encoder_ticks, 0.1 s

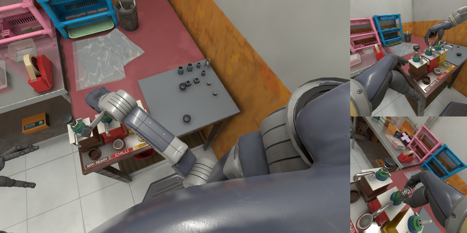R joints -68 22 33 91 -14 -59 2, 471 125 198, 19 12 -97, 84 50 23, 22, tips 16 28 125, 24 65 125, 6 65 126, -10 43 57, -22 42 52. L joints 96 23 -45 80 79 -102 -50, 349 374 192, 4 -61 -79, -92 28 -26, 96, tips 15 12 123, 21 -106 124, 4 -106 125, -13 -107 122, -28 -104 102. Torso joints 698. Base. Head -22 64. Camera 90 -21 763, 41 -16 -90, -37 -93 0
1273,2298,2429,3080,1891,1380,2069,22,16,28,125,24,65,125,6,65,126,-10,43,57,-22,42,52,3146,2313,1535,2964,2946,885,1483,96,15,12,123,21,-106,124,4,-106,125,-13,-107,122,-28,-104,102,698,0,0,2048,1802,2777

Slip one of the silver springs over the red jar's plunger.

1277,2310,2428,3067,1885,1370,2066,7,16,38,123,23,60,124,6,62,125,-10,43,57,-22,42,52,3146,2313,1535,2964,2946,885,1483,96,15,12,123,21,-106,124,4,-106,125,-13,-107,122,-28,-104,102,698,0,0,2048,1802,2777
